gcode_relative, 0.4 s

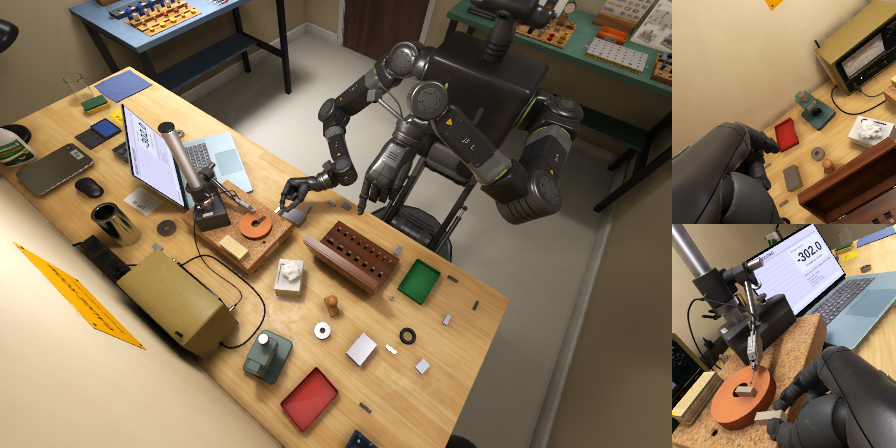R 526 -313 883, 88 3 -47, 3 -100 0, 0, tips 15 36 124, 16 57 126, 6 44 67, -10 40 60, -21 40 54. L 503 -31 1151, 0 0 -100, -100 0 0, 72, tips 15 12 123, 15 -105 124, 6 -44 74, -10 -40 66, -21 -39 60. Base. Camera 926 139 1712, -45 -29 -84, -59 80 4

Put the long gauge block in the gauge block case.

T1 G91 G1 X-2.4 Y-0.1 Z6.4
T1 M100 (thumb) 1.0 -0.6 0.4
T1 M100 (ring) 0.1 1.0 -0.8
T1 M100 (little) -0.4 1.1 -0.7
T2 G91 G1 X0.0 Y0.0 Z0.0 A0.0 B0.0 C0.0 S71.3
